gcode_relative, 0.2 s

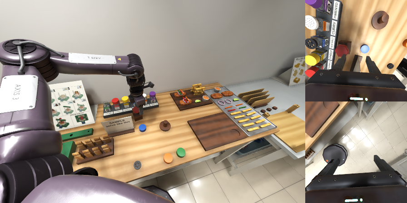R 362 -507 269, 0 0 -100, 0 -100 0, 110. L 487 246 155, 0 1 -100, -69 -73 -1, 62. Base. Head 20 44. Camera 131 27 619, 67 25 -70, 34 -94 0

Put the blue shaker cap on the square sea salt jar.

T1 G91 G1 X-0.2 Y-0.5 Z-0.2
T2 G91 G1 X-25.8 Y-21.0 Z-30.8 A-0.3 B-0.1 C3.1 S61.7
